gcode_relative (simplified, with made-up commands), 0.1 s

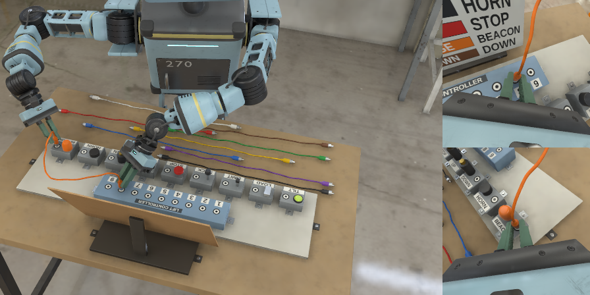R 376 -462 76, 47 46 -75, 70 -72 0, 13. L 568 -213 78, 42 -52 -74, -77 -63 0, 13. Base. Camera 1569 14 1234, -71 5 -71, 3 100 4

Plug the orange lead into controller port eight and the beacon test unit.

T1 G91 G1 X-0.1 Y-0.1 Z-4.2 A0.0 B0.0 C0.0 S0.1
T2 G91 G1 X-0.1 Y0.1 Z-4.5 A-0.1 B-0.1 C0.0 S0.0
